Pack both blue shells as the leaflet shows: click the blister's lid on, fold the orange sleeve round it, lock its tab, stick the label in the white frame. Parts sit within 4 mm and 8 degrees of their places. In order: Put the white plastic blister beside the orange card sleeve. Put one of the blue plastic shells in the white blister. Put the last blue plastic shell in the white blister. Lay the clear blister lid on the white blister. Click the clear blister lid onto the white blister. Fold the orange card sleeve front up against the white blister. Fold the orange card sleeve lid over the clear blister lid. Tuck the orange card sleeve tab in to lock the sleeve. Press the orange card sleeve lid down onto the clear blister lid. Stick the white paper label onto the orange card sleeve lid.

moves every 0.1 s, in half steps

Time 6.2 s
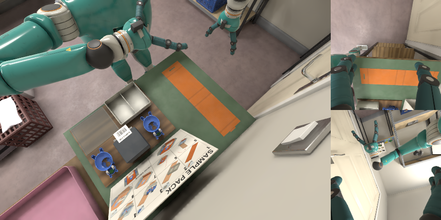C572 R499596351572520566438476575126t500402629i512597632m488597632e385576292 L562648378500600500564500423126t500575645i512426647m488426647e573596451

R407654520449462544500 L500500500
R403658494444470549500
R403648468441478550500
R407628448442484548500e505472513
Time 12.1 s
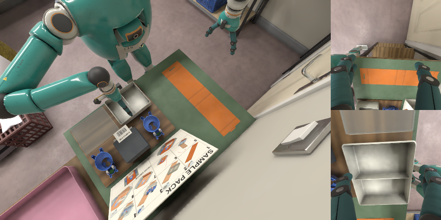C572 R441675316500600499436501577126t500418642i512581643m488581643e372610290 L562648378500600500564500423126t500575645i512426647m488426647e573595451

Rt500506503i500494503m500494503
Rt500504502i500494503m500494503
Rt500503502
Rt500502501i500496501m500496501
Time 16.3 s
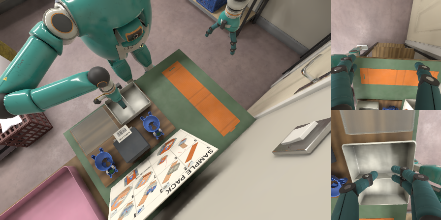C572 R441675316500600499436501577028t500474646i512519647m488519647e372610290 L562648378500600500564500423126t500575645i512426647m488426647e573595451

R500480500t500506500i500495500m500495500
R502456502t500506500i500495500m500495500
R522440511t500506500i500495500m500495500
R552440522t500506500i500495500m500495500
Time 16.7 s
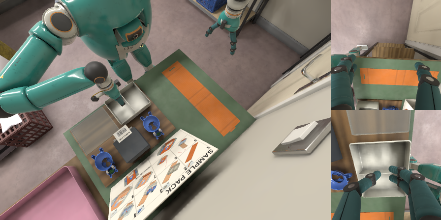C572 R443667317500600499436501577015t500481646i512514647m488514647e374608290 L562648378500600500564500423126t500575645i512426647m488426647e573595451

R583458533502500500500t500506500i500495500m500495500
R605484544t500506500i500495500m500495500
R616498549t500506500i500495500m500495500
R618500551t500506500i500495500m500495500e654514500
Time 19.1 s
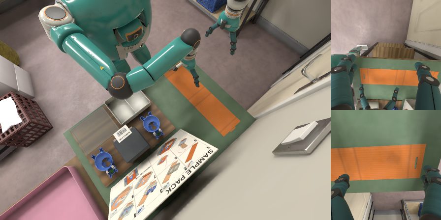C572 R522672351500600500436501577126t500407633i512590637m488590637e461619309 L562648378500600500564500423126t500575645i512426647m488426647e573595451

Ri500512491m500512491
hold
Rt500499498i500499500m500499500
R483494492i500499501m500499501
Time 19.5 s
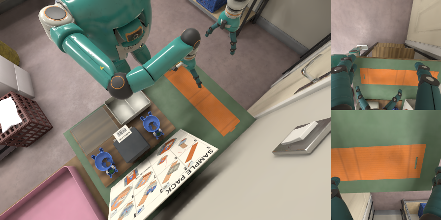C572 R522672351500600500436501577126t500399627i512601629m488601629e461619309 L562648378500600500564500423126t500575645i512426647m488426647e573595451

R457486480i500499500m500499500
R427476467t500502502i500498502m500498502
R403470458t500500501i500499500m500499500
R388472450t500503502i500498502m500498502
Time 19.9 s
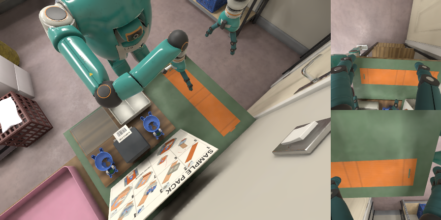C572 R508667344501600500436501577126t500401628i512599631m488599631e449618299 L562648378500600500564500423126t500575645i512426647m488426647e573595451

R382480449t500501501i500499500m500499500
R382490449
R380496448
R381500446
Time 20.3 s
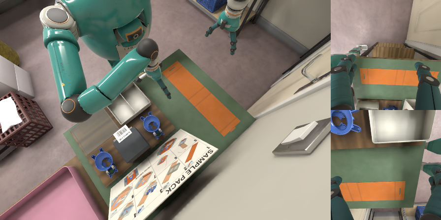C572 R482665333501600500436501577126t500401629i512597632m488597632e424617287 L562648378500600500564500423126t500575645i512426647m488426647e573595451

R381500446
R382502449
R388502452i500501499m500501499
R408500461e377458517
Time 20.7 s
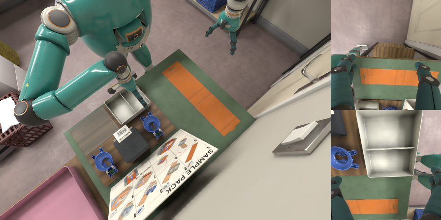C572 R457665322501600500436501577126t500401629i512596632m488596632e392612285 L562648378500600500564500423126t500575645i512426647m488426647e573595451

R437500471
R467500484
R489500495
hold
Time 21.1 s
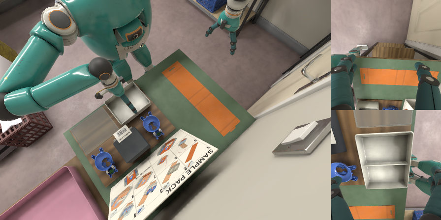C572 R448665318500600500436500577126t500402629i512596632m488596632e379606288 L562648378500600500564500423126t500575645i512426647m488426647e573595451

hold
R500520498
R498538498
R498546498
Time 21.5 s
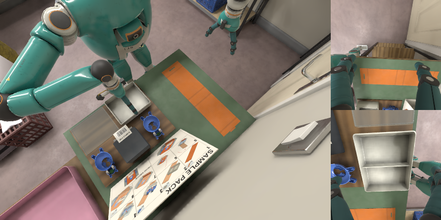C572 R448669317500600500436500577126t500402629i512596632m488596632e379608288 L562648378500600500564500423126t500575645i512426647m488426647e573595451

R500548498
R500546500
R498540500
R500532500
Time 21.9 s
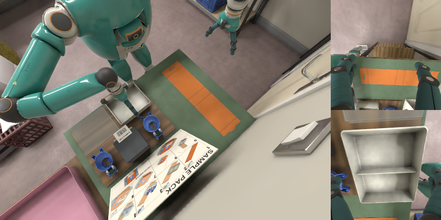C572 R447678317500600500436500577126t500402629i512596632m488596632e379614288 L562648378500600500564500423126t500575645i512426647m488426647e573595451

R500528500
R500516500
R500506500
hold
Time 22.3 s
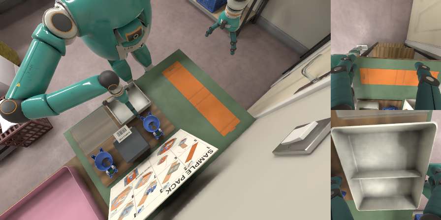C572 R447682317500600500436500577126t500402629i512596632m488596632e379616288 L562648378500600500564500423126t500575645i512426647m488426647e573595451

hold
Rt500506505i500494503m500494503
hold
Rt500506505i500495504m500495504
Rt500506504i500495504m500495504
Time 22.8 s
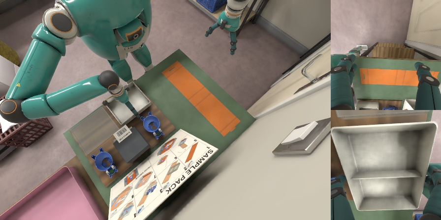C572 R447682317500600500436500577126t500407634i512591635m488591635e379616288 L562648378500600500564500423126t500575645i512426647m488426647e573595451

Rt500505504
Rt500505503i500494504m500494504
Rt500504503i500494504m500494504
Rt500501500i500499500m500499500
Rt500505503i500496502m500496502
Rt500511506i500492504m500492504
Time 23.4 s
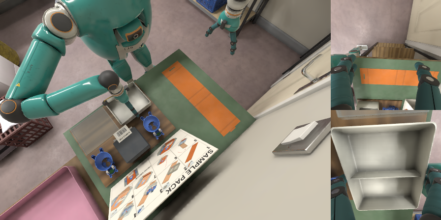C572 R447682317500600500436500577126t500412637i512586639m488586639e379616288 L562648378500600500564500423126t500575645i512426647m488426647e573595451

Rt500515507i500489505m500489505
hold
Ri500489505m500489505
hold
R500500500
hold
R500486500
R500462500
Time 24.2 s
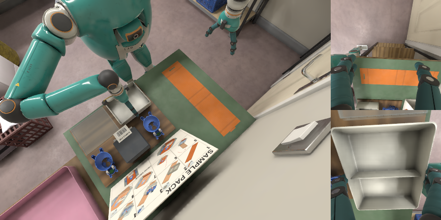C572 R447680317500600500436500577126t500414638i512585639m488585639e379616288 L562648377500600500564500423126t500575645i512426647m488426647e573595451

R513442507
R535436516e548480486
R564448527
R590472537
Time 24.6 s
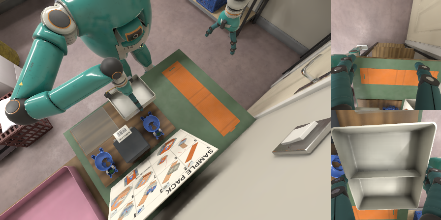C572 R457668321500600500436500577126t500414638i512585639m488585639e389612286 L562648378500600500564500423126t500575645i512426647m488426647e573594451

R604492546
R610498547
R612500548500500500500
R610500547
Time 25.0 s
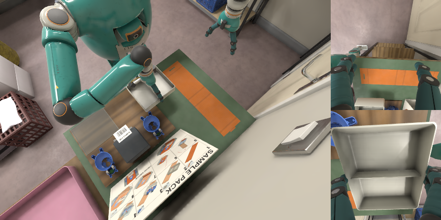C572 R482668332499600500436500577126t500414638i512585639m488585639e420619287 L562648378500600501564500423126t500575645i512426647m488426647e573595451

R610500547
R610500547
R604506546
R599514541
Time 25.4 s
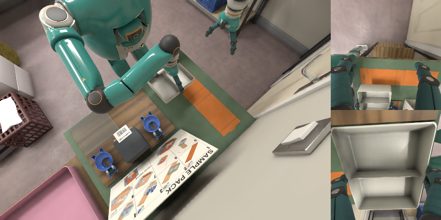C572 R505669342499600500436500577126t500414638i512585639m488585639e444620296 L562648378500600501564500423126t500575645i512426647m488426647e573594451

R588524536
R575534531
R558538523
R544534516500500498500
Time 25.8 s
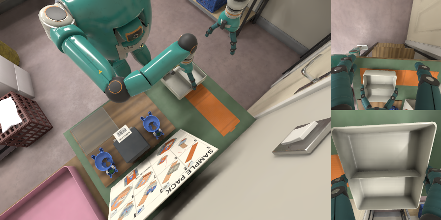C572 R520676349499600500436500577126t500414638i512585639m488585639e458622307 L562648378500600501564500423126t500575645i512426647m488426647e573595451

R526522510
R511510505
hold
hold
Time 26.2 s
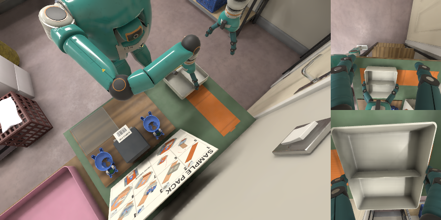C572 R522678350500600500436500577126t500414638i512585639m488585639e460624310 L562648378500600500564500423126t500575645i512426647m488426647e573594451

hold
R502514498
R505526497
R504528499
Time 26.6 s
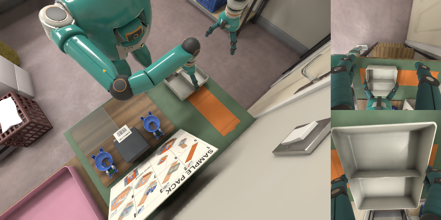C572 R523681349500600500436500577126t500414638i512585639m488585639e460625310 L562648378500600500564500423126t500575645i512426647m488426647e573595451

R502520500
R500510500
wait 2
Rt500507504i500495503m500495503
Rt500499500i500500501m500500501
Rt500498499i500501499m500501499
Rt500498498i500502498m500502498
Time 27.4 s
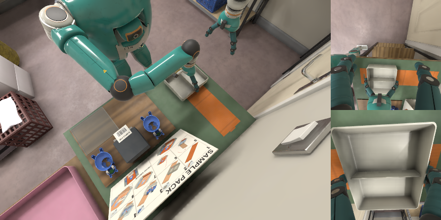C572 R523683350500600500436500577126t500411637i512587639m488587639e460626310 L562648378500600500564500423126t500575645i512426647m488426647e573595451

Rt500497497i500503497m500503497
Rt500494495i500507495m500508495
Ri500507496
hold
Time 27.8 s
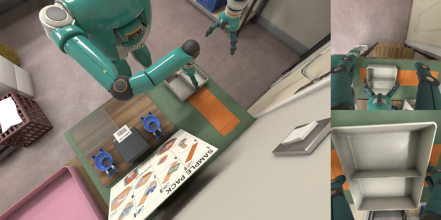C572 R523684349500600500436500577126t500406632i512593634m488593634e460626310 L562648378500600500564500423126t500575645i512426647m488426647e573595451

Rt500498499
hold
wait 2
R500486500
R500464500
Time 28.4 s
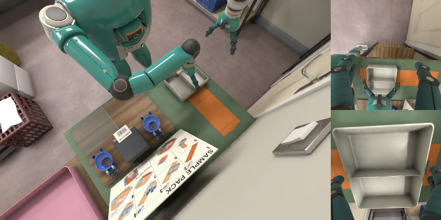C572 R523681349500600500436500577126t500404631i512595633m488595633e460626310 L562648378500600500564500423126t500575645i512426647m488426647e573595451

R500450500
R500452500
R500466500
R500484500
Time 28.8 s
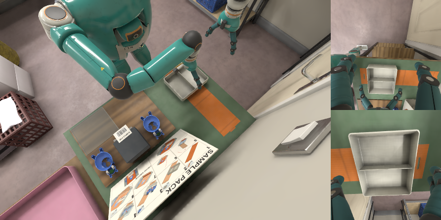C572 R523673349500600500436500577126t500404631i512595633m488595633e461621309 L562648378500600500564500423126t500575645i512426647m488426647e573594451

hold
hold
hold
R490484479500486500500t500509507i500492505m500492505
R477466456500470500500t500512510i500488508m500489508
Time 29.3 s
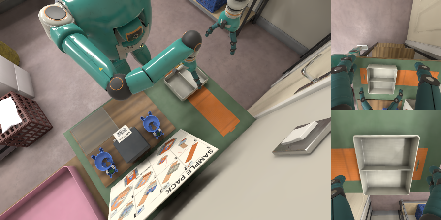C572 R522670346500600500431500572126t500408635i512592636m488591636e460620308 L562648378500600500564500423126t500575645i512426647m488426647e573595451

R463454428500454500500t500512509m500489507
R453450407500440500500t500514509i500488508m500488508
R448460394500434500500t500515506i500487507m500486507
R444474387500432500500t500513503i500487505m500487505
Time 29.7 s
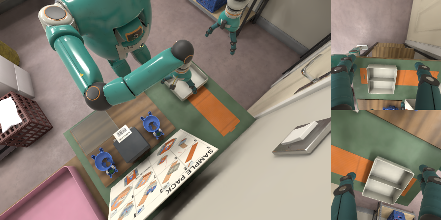C572 R512661326500600500406500535126t500426645i512577645m488576645e447613297 L562648378500600500564500423126t500575645i512426647m488426647e573594451

R442490386500434500500t500508501i500487503m500487503
R442496384500434500500t500501500i500490501m500488501
R440500384500434500500i500487500m500488500
R442500384498436500500t500501500i500488500m500489500
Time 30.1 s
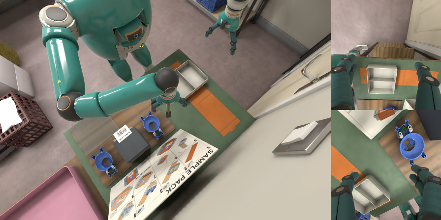C572 R500660304500600501400500492116t500429646i512564647m488562647e428611288 L562648378500600500564500423126t500575645i512426647m488426647e573595451

R444506387498436500500t500507500i500488500m500489500
R449510398498440500500t500511500i500488500m500488500
R459512419498452502500t500511500i500488500m500488500
R473510447500468502500t500510500i500488500m500488500
